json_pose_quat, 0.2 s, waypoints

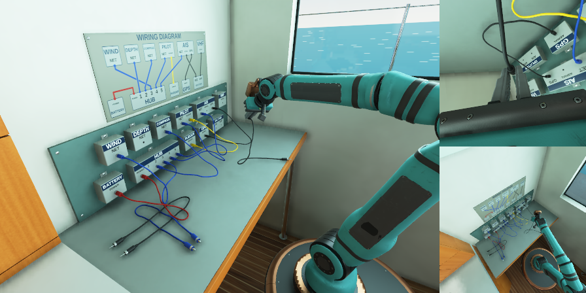R 516 -235 189, 60 -38 -71, 66 73 17, 11. Camera 107 696 531, 47 -76 -44, -86 -51 -4
{"arm": {"position": [0.516, -0.235, 0.189], "rotation": [0.379, 0.361, 0.850, -0.060], "gripper": 0.011}}

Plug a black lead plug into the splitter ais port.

{"arm": {"position": [0.570, -0.271, 0.180], "rotation": [0.394, 0.262, 0.881, 0.008], "gripper": 0.000}}
